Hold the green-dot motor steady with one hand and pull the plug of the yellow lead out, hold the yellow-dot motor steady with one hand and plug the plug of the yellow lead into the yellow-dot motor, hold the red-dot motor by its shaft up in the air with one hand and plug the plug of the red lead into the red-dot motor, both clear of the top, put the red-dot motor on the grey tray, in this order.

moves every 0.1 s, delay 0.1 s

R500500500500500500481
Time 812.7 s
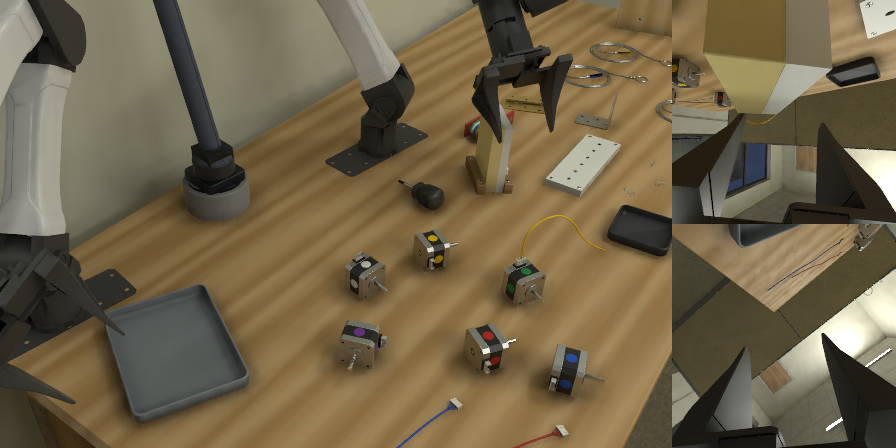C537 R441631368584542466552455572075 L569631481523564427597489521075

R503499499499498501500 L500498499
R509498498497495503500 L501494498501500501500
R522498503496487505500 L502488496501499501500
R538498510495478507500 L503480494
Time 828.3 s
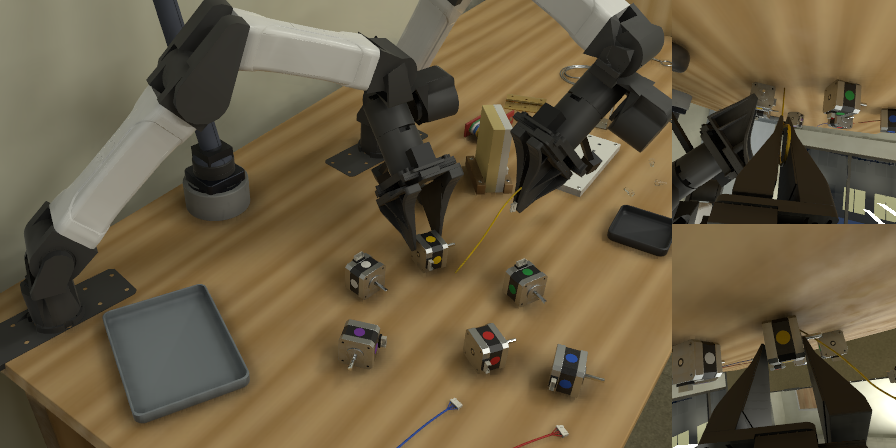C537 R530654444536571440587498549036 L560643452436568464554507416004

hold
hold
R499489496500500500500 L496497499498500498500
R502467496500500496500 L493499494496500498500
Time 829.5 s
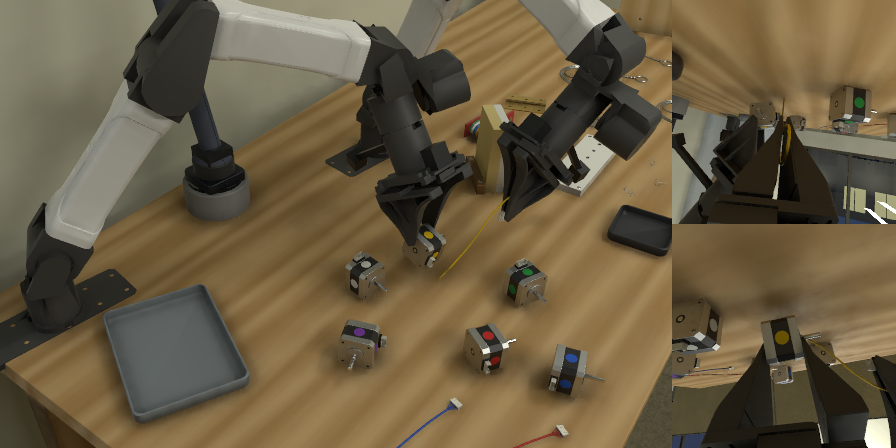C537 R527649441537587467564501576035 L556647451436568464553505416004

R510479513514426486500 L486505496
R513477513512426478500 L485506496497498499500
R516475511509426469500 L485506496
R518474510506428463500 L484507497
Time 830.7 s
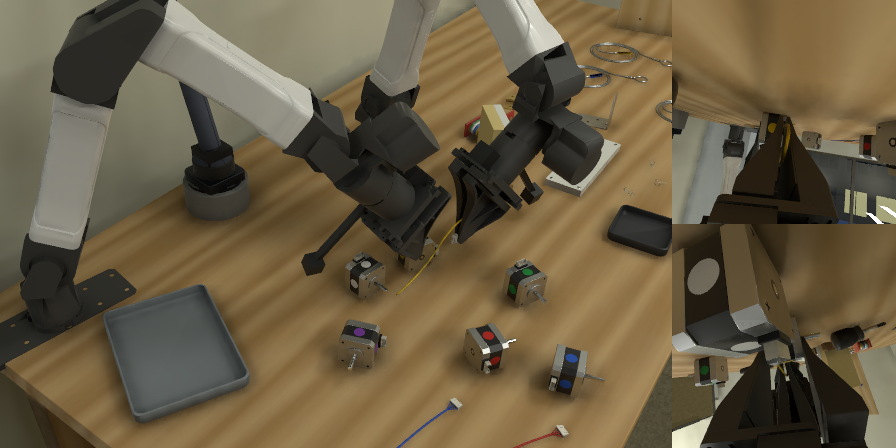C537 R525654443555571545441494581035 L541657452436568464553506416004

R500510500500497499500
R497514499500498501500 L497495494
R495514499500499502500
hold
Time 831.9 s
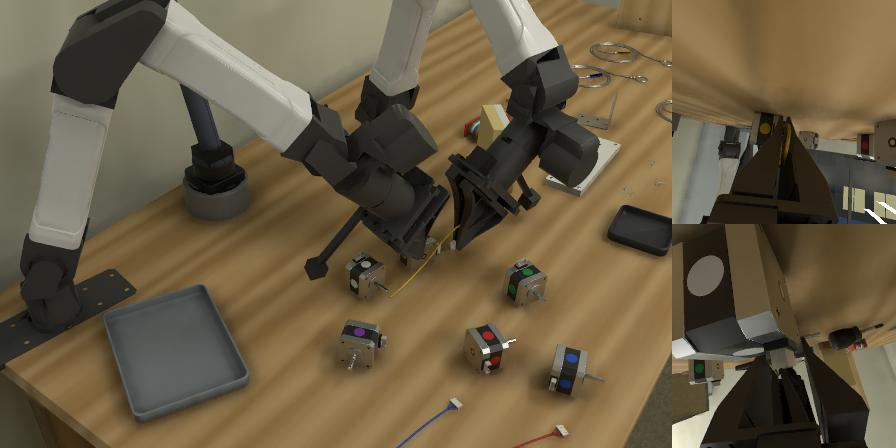C537 R525654443555569546439495579035 L540658449437567462555503416004

hold
hold
hold
hold
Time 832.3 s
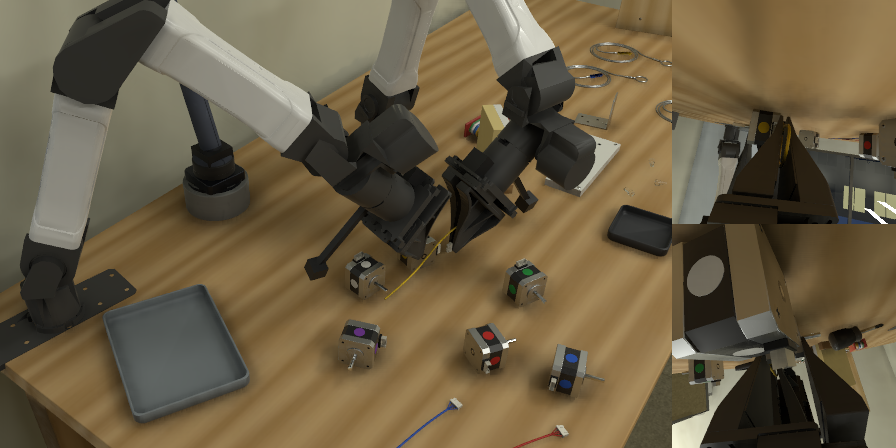C537 R525654443555569546439495579035 L539658448436567462555504416004

L495497499500500502500
L494498501502500502500
L492498502
L491498503503500503500
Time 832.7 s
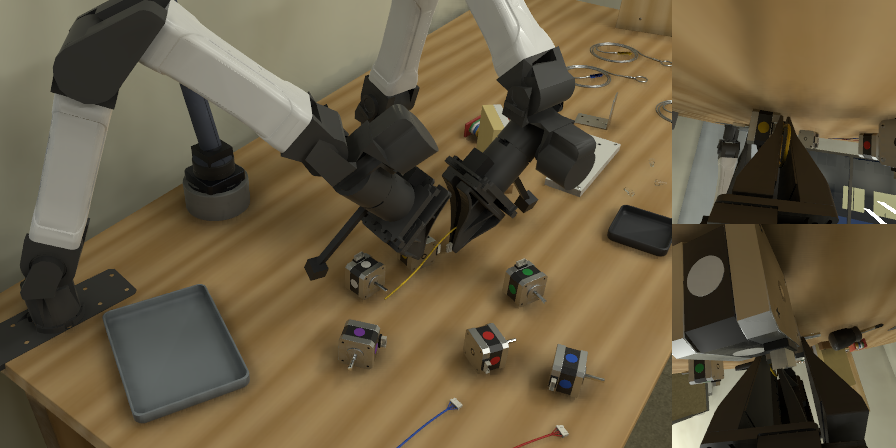C537 R525654443555569546439495579035 L538658448436567462555504416004

L491498503
hold
L493498502502500502500
hold
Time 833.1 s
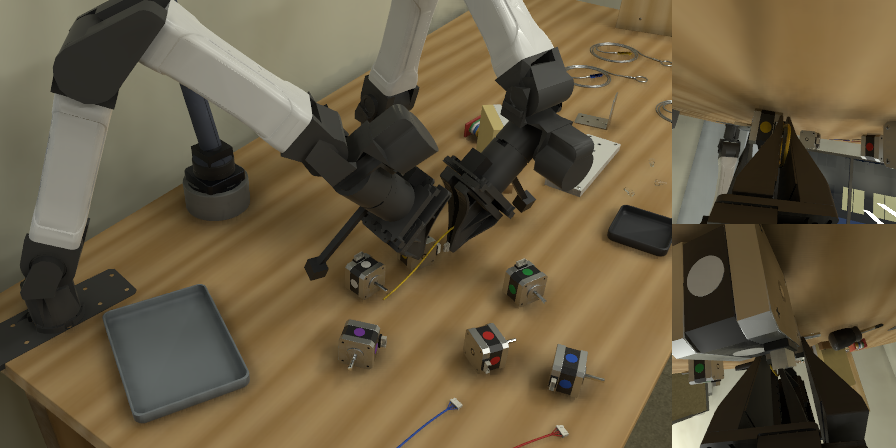C537 R525654443555569546439495579035 L538658448436567463555506416004

hold
hold
hold
L496498501502498502500
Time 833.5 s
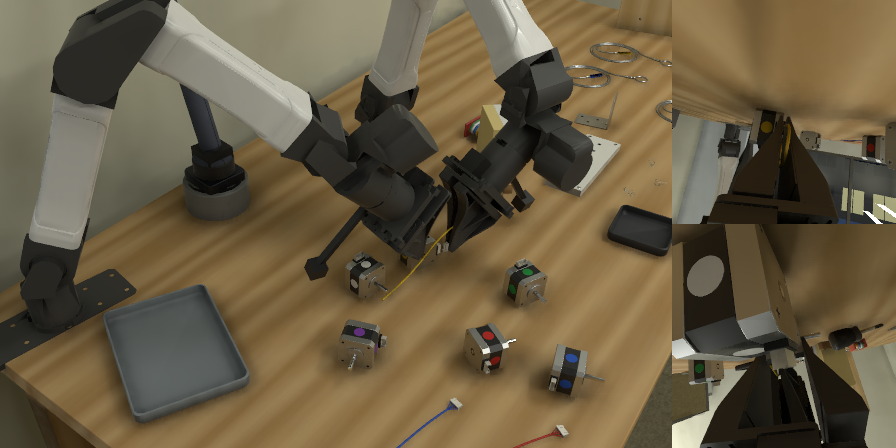C537 R525654443555569546439495579035 L537658448436567463555506416004

L497498500503497502500
L497498500503496502500
hold
hold
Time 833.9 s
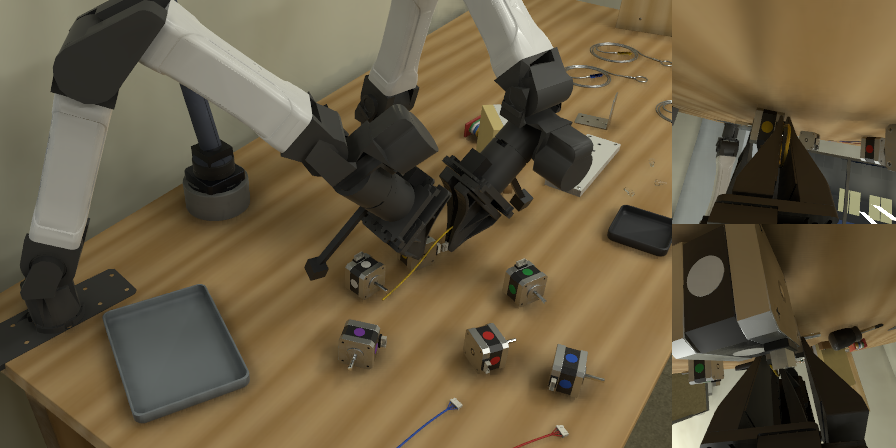C537 R525654443555569546439495579035 L537658448436567463556508418004

hold
hold
L497499498499501500500
L496499497
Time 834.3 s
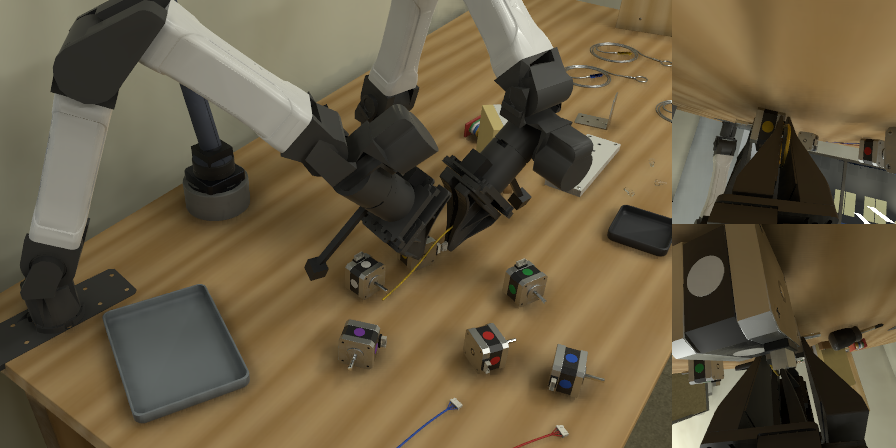C537 R525654443555569546439495579035 L537658448436567463557510419004

L495499497499502500500
R496512499 L493498496498503500500
R500506500500499501500 L489496494497503502500
R504500503500499498500 L485493492496503505500
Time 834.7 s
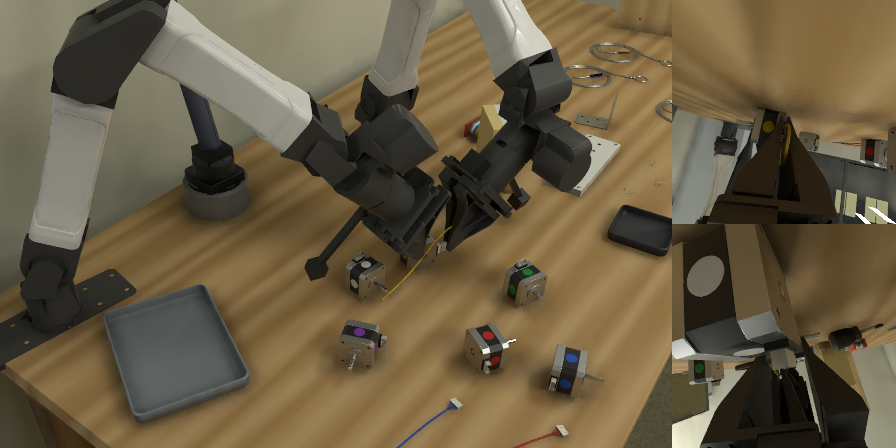C537 R525654443555569547439495579035 L536658448435567463557510418004

R507498505500498496500 L480490490495503507500
R510497507501497495500 L477488489494503509500
L477488488493503509500
hold
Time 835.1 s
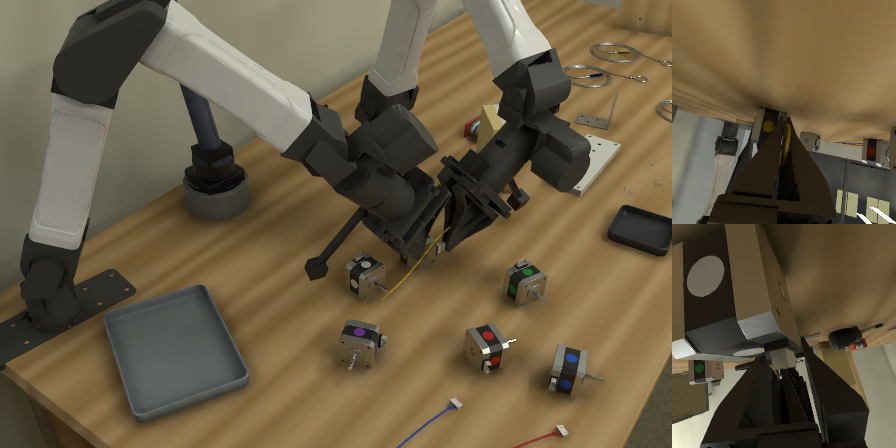C537 R525654444555569547439495579035 L536658448435567464556510418004

L478488489
hold
hold
R511494504501498494500 L484491491492505504500
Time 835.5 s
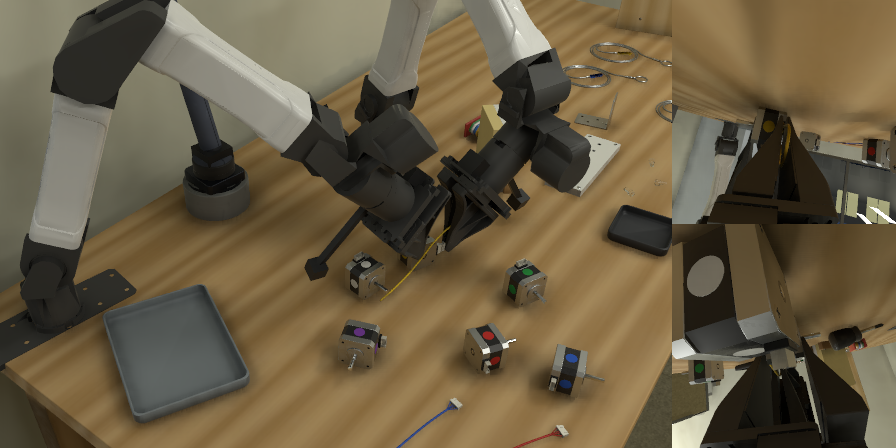C537 R525654444555569547439495579035 L536657448435567464556510418004

R513489504501498493500 L487493492491506500500
R519483508502497490500 L482490490489507502500
R527475512503496485500 L474486487488507506500
R538463519504493478500 L462479483486507513500
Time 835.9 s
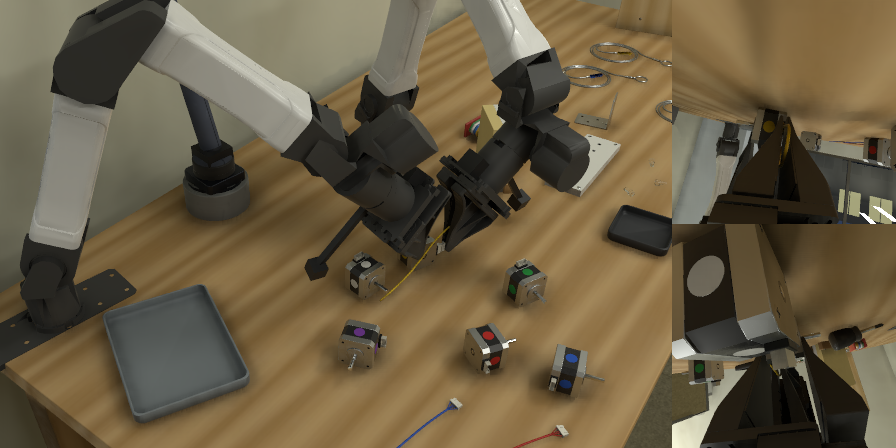C537 R525654444555569547439495579035 L536657448435567463555508417004

R549451526505491470500 L449471478485507520500
R558438532506489463500 L439463474482507527500
R565428538507487458500 L431457472480508531500
R566426539507486457500 L431456471480508532500
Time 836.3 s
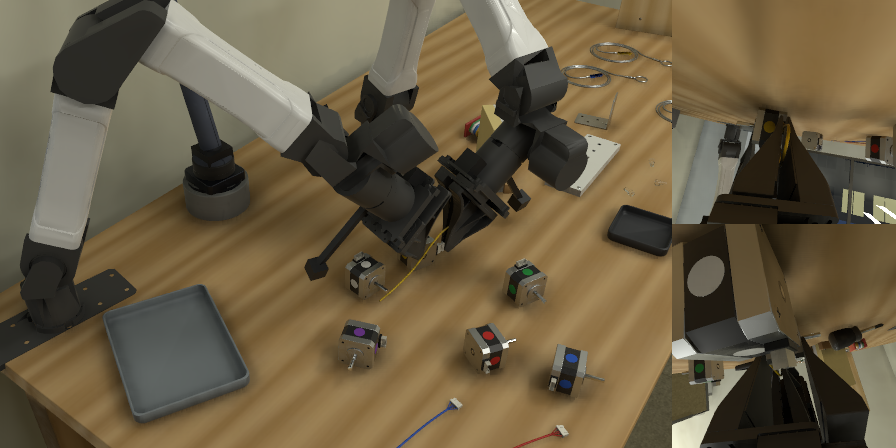C537 R526654444556568547439496579035 L535657448435567463554506416004

R563429537507487459500 L434458472481507531500
R551446528506490468500 L450468478485505523500
R536465517504494479500 L468480484490503514500
R518483506502497490500 L486490492495502505500
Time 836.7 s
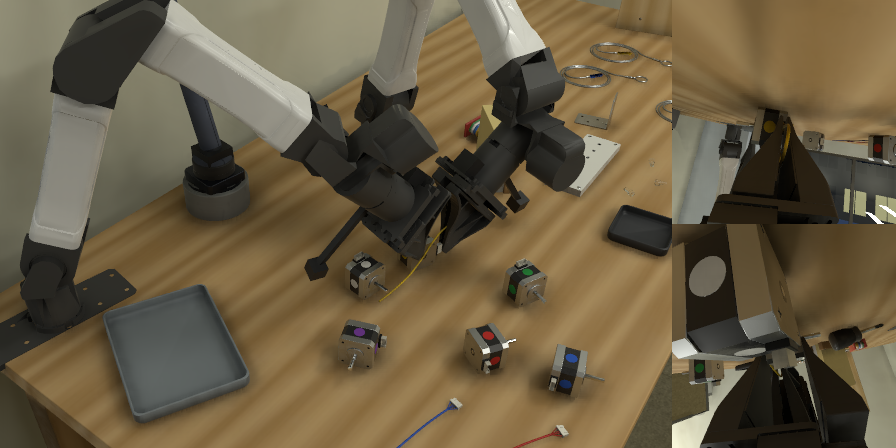C537 R526654444556568547439496579035 L534657447435566464553506415004

R503497497500500499500 L500498499499500498500
R500500496499501501500 L502500500500500497500
R500500496 L502500500
R500499497
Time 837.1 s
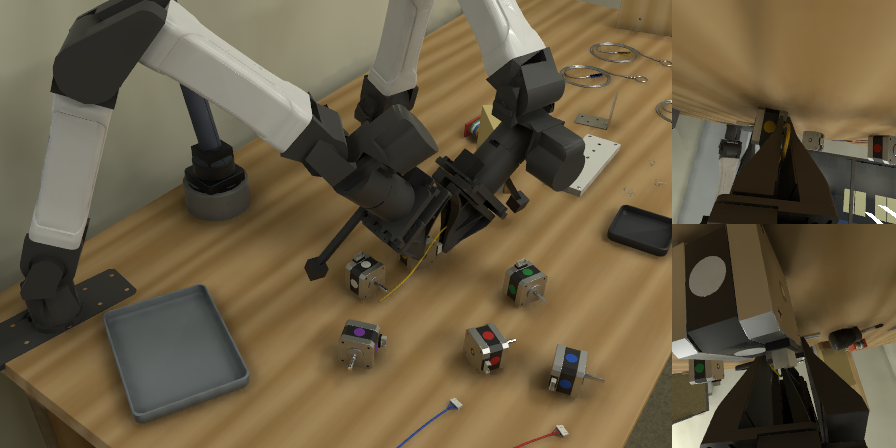C537 R525654443555569547439495579035 L535657447436567463554506416004

R500499498
R498502498499500502500 L501500500
R484516494498501509500 L507502502501500497500
R471530490496503516500 L513504504502499496500
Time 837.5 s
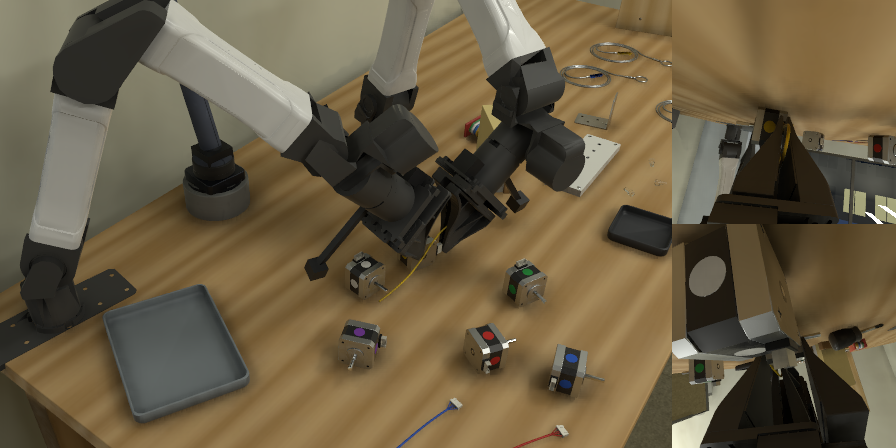C537 R525654443555569546439495579035 L535658447436567463554506416004

R468533490496503518500 L515504504
R470531491496503517500 L513504503
R483517494498501509500 L509502501501500498500
R497502498500500502500 L505500499500500500500
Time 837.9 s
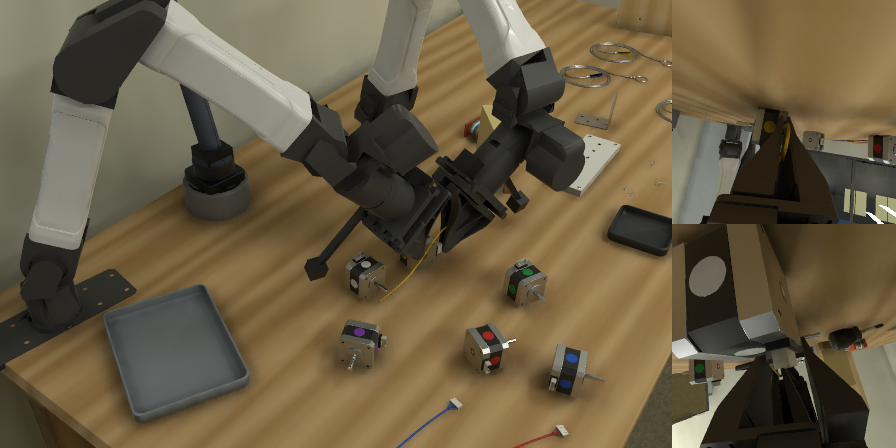C537 R525654443555570546439495579035 L536658448436568463554506416004

R500498499500500500500 L504500498
hold
R500499499
R500499499
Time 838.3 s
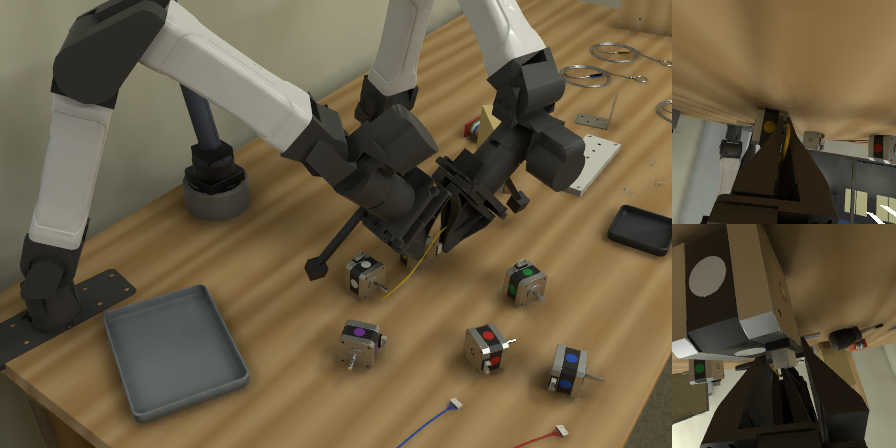C537 R525654443555569546439495579035 L535658448436567463554506416004

L504500498500500500515
hold
hold
hold
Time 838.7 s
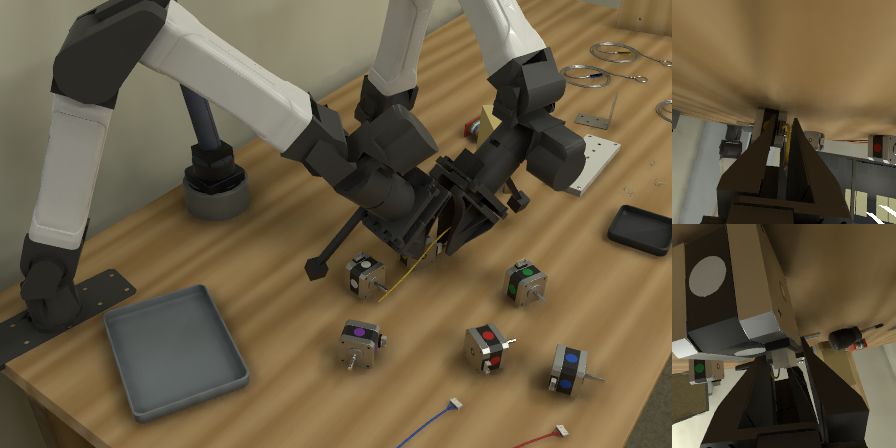C537 R525654443555569546439495579035 L536658448436567463554506416019

L504499499
L507493500499499498500
L512485502499499497500
L520474507499499496500
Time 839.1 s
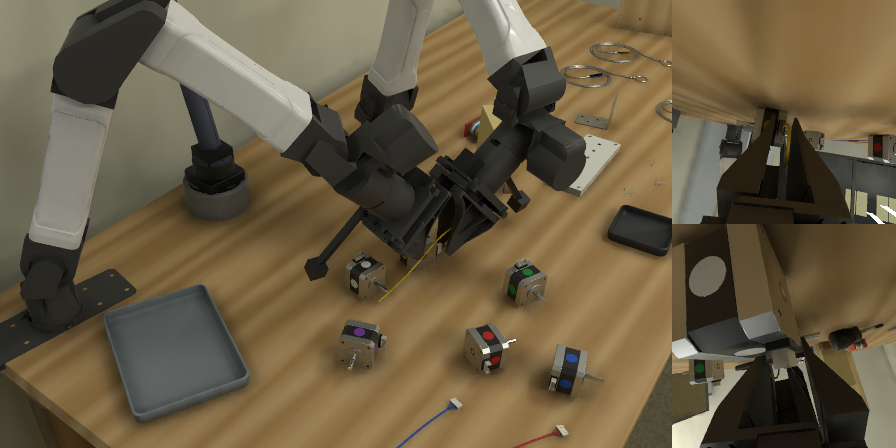C537 R525654443555569546439495579035 L536657448436567463554506416019

R501496499 L528464510501496497500
R505479500500501498500 L534463508513485500500
R509463501500505497500 L535468504525473504507
R510467502500517506500 L530478497531465506500
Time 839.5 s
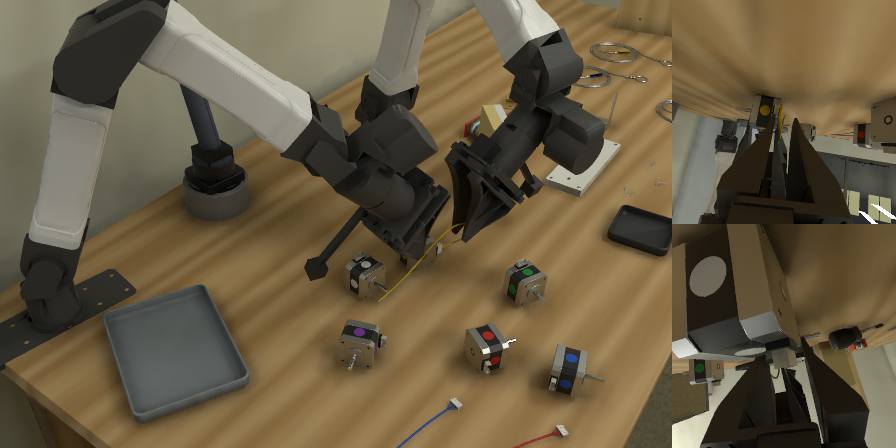C537 R525654443555569546439495579035 L542651448439569461559506419020

R511475502499532515500 L522489491534461509500
R513478504498546519500 L516500491534459510500
R511485506497556521500 L513503492532459510500
R505497504496564521500 L512501491529459509500
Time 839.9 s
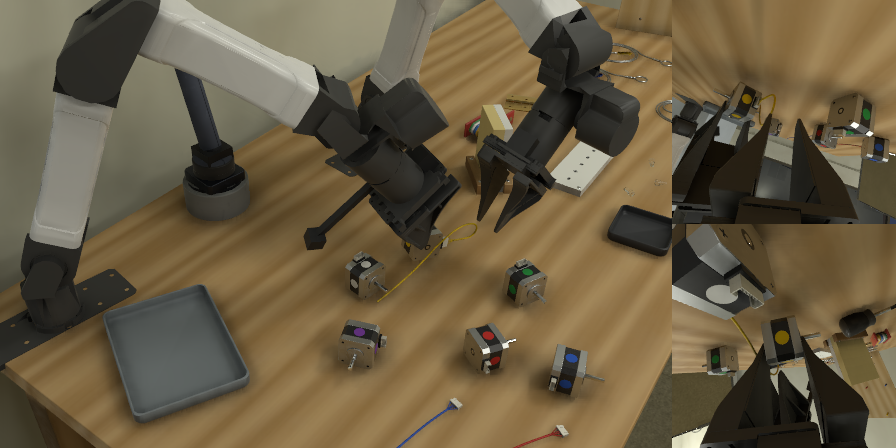C537 R528647444556575535457491590035 L549646445446575461578526442026

R498506499494570520500 L513499488526458508500
R495508495491573514500 L517498486524456508500
R497505492488575506500 L520498485523454508500
R501501491485574495500 L522498484522452508500
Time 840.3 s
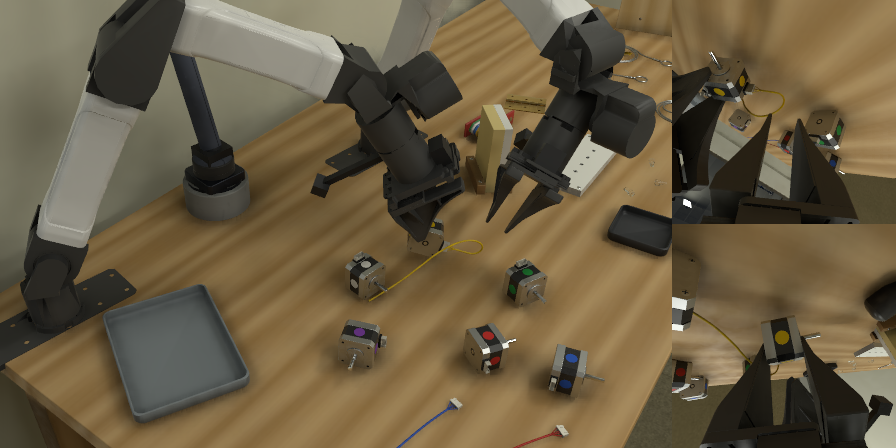C537 R528649446551586503507492599035 L552645443454579460589541477026

R504498491483571485500 L523498484521450509500
R506498490482564478500 L524496484520449509500
R507499490482555475500 L526494485519447510500
R507503489485542477500 L528492486517449509500
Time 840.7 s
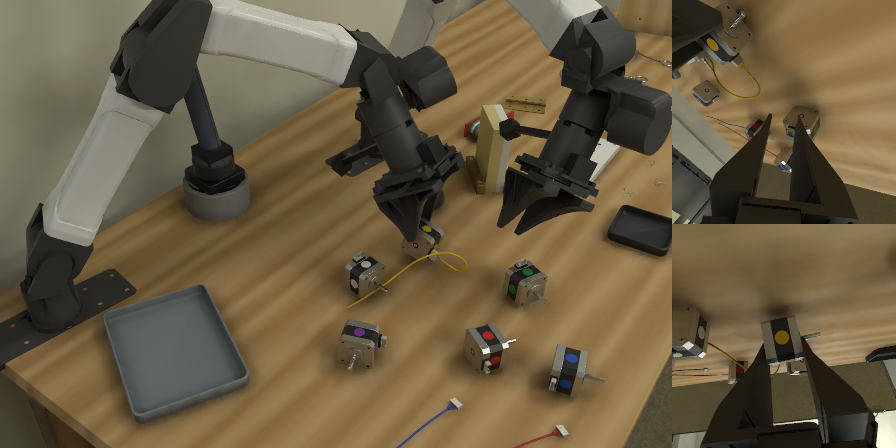C537 R527651447546582466558502582035 L556643440463583458586548518026

R508506488 L528491486515453508500
R508505489492519485500 L525492488512461507500
R508503491 L521495490509469505500
R505506493496507493500 L515498493
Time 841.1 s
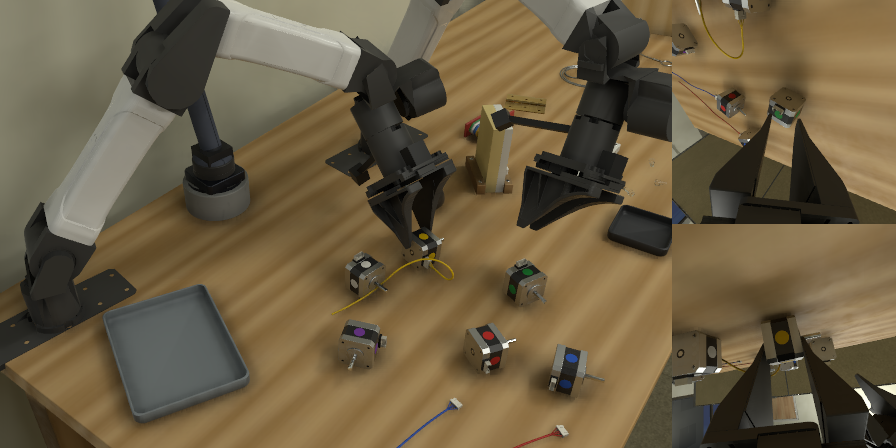C537 R527654446544573447577500564035 L562640437473586456570549552026

R501512495497504497500
R498516497497502500500
R497517498498501501500 L508503497502494500500
R497516498
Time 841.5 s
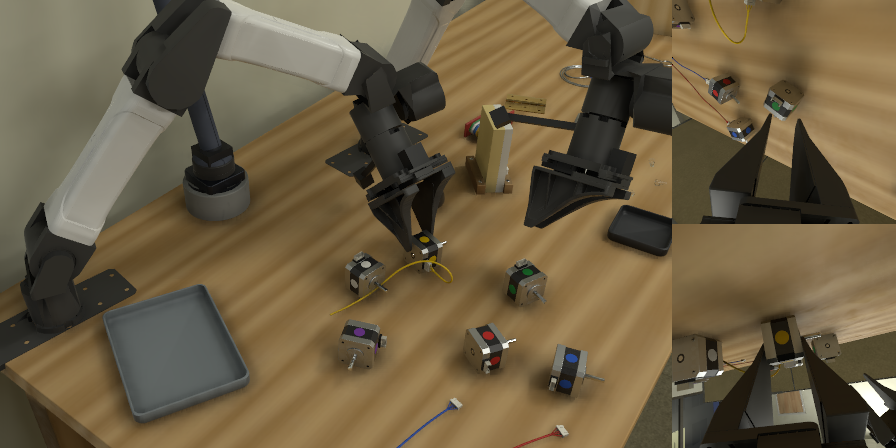C537 R528654445544571445579498561035 L563639436476587456561549562026

R497516498498501502500
hold
hold
R496516498498501502515
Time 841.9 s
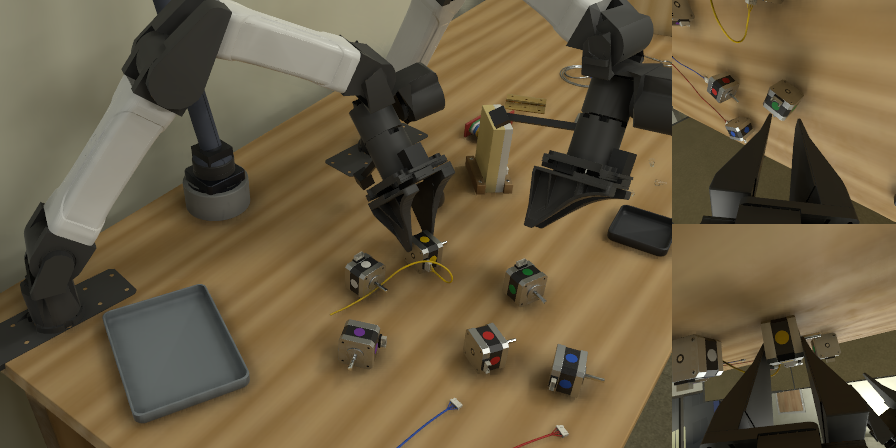C537 R528654445544571445579498561035 L563639436476587456560549564026

hold
hold
hold
R498509499
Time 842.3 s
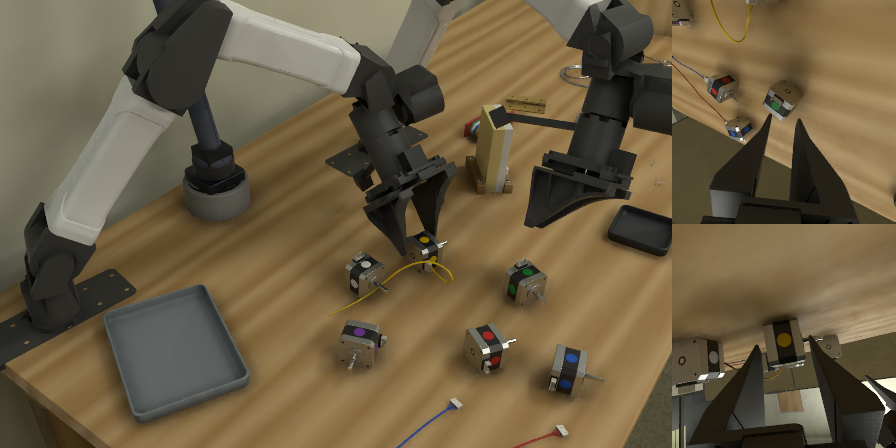C537 R527655445544571445579499561050 L563639436476587456560549564026

R499491499499501499500 L504501498500498500500
R500472498500501497500 L501499497
R500457495502500500500 L500501494501498500500
R501448489505497504500 L500503491502497500500
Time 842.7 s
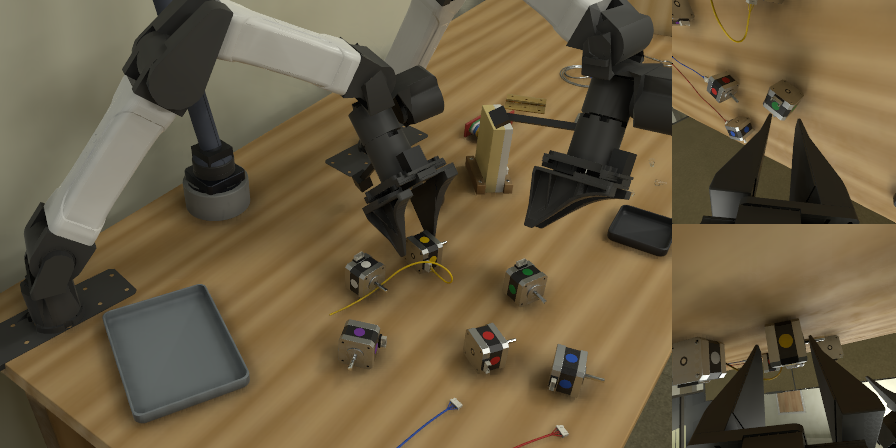C537 R527655444543571444579500561050 L563639436476587456560549564026

R510455472510491511500 L500504489503495500500
R517470452514483519500 L501505488504494500500
R526483430516475521500 L501506485505493499500
R532493417516467520500 L501506483505492499500
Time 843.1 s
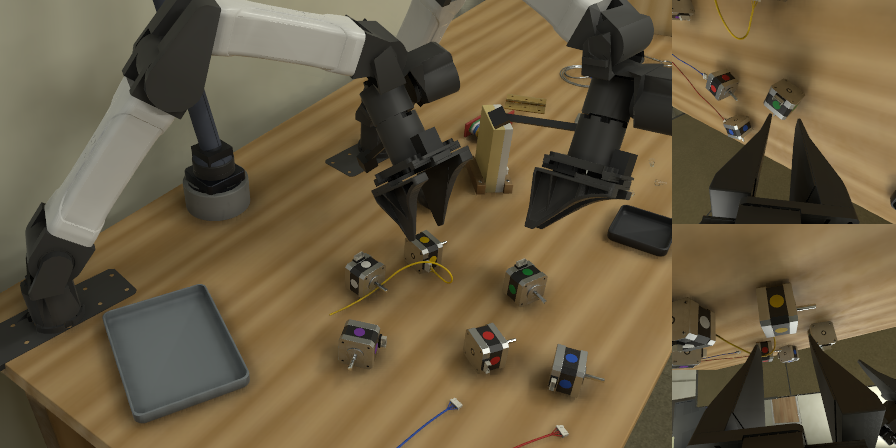C537 R530646439541577451577500564050 L562639435477587457557548566026

R534499416515459515500 L501506483505490499500
R534506421513453509500 L501505482505489500500
R534511426511448503500 L500505482505488500500
R535511426508446497476 L500505480506486500500
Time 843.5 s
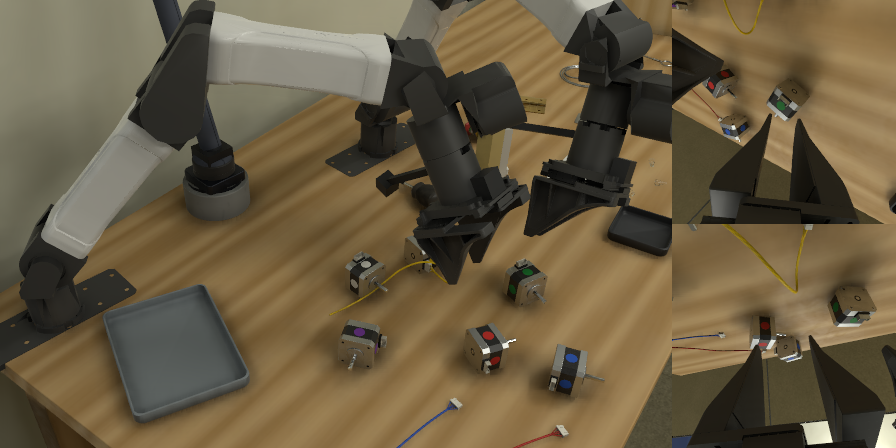C537 R539642412540587470561500579050 L561640432479589459553546572026

R538508425504444490500 L499506478507484501500
R542506423501443483500 L498506475508481501500
R543504420496441477500 L495506472510476502500
R542505422493440472500 L491507467512470502500
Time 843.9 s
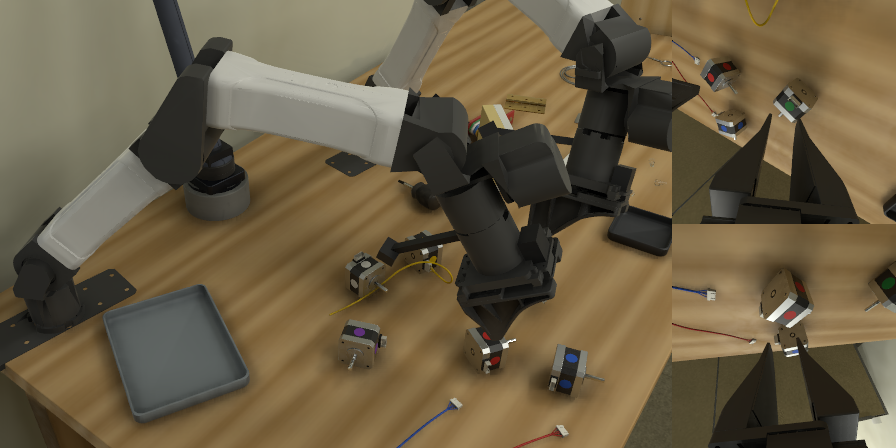C537 R546644390551586492526493596026 L560641427482591461544542579026

R538508433491445472500 L488507456514459502500
R531511448491453475500 L484509444515448502500
R522517470 L483510438514440501500
R514520489496475488500 L484513438512436500500
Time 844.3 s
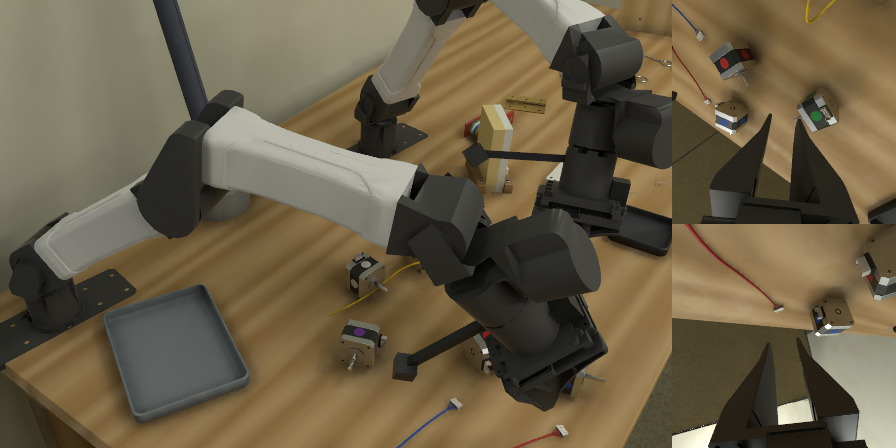C537 R553646369566574512485498599026 L556641416491594466520535591026

R510519501498483493500 L489515444508440500500
R508517506 L495518454505447499500
L501524470504459499500
R503520504 L504528485504471499500
